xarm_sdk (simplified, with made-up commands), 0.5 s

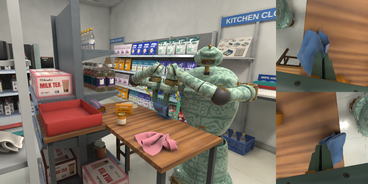R 433 -249 99, 13 2 -99, -95 29 -12, 3. L 466 -153 100, 6 -17 -98, 95 -31 11, 3. Base. Camera 1360 310 374, -78 -59 -20, -60 80 2
right.set_servo_cartesian([432.7, -249.0, 99.5, -173.3, 3.1, -106.7])
right.set_gripper_position(21)
left.set_servo_cartesian([466.1, -152.6, 100.1, 173.6, 7.9, 71.2])
left.set_gripper_position(21)
base.move(0.0, 0.0, 0.0)

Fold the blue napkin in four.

right.set_servo_cartesian([476.9, -263.9, 62.6, -175.3, 2.5, -106.7])
right.set_gripper_position(20)
left.set_servo_cartesian([513.1, -165.8, 64.9, 174.8, 7.3, 71.6])
left.set_gripper_position(18)
